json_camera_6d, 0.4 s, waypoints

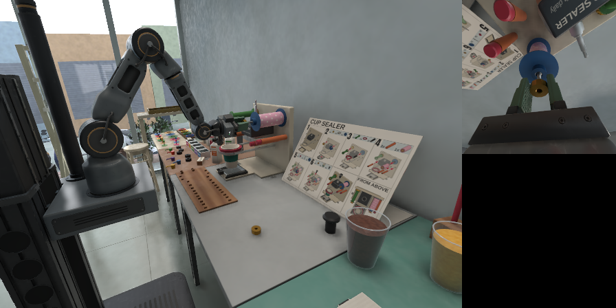R 53 -132 939, 91 -19 37, -40 -64 66, 29. Base. Camera 452, -7 -95 -32
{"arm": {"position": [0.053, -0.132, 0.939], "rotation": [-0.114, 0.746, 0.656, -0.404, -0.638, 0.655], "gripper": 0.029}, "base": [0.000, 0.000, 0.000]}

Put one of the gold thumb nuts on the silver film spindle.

{"arm": {"position": [0.053, -0.132, 0.938], "rotation": [-0.042, 0.844, 0.534, -0.418, -0.500, 0.758], "gripper": 0.019}, "base": [0.000, 0.000, 0.000]}
